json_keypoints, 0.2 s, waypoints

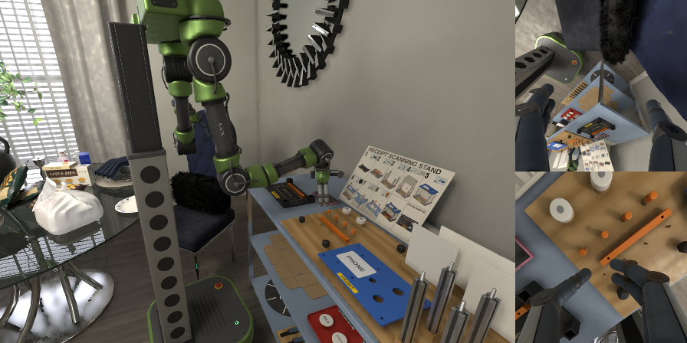R 523 -273 96, 4 -14 -99, -66 -75 8, 27, tips 0 -23 146, 12 21 147, -12 21 147. L 241 562 253, 16 -29 -94, 88 48 0, 126, tips 0 75 145, 12 -74 147, -12 -74 147. Base. Camera -163 -995 582, 43 83 -34, 89 -46 -2
{"right": {"points": [517.9, -255.4, 214.9, 538.6, -255.2, 94.4, 507.9, -290.3, 98.2], "thumb": [0.0, -22.7, 146.0], "index": [11.5, 20.8, 146.8], "middle": [-11.5, 21.5, 146.9]}, "left": {"points": [222.2, 596.7, 366.3, 305.4, 597.0, 253.2, 177.5, 526.4, 253.2], "thumb": [0.0, 75.2, 145.4], "index": [11.5, -74.1, 146.5], "middle": [-11.5, -74.1, 146.5]}, "base": [0.0, 0.0, 0.000]}

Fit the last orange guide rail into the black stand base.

{"right": {"points": [513.1, -305.7, 207.0, 533.0, -313.8, 86.6, 491.3, -334.9, 90.3], "thumb": [0.0, -23.1, 145.9], "index": [11.5, 21.5, 146.8], "middle": [-11.5, 21.8, 146.8]}, "left": {"points": [222.3, 596.6, 366.3, 305.5, 597.0, 253.1, 177.6, 526.4, 253.1]}, "base": [0.0, 0.1, 0.000]}
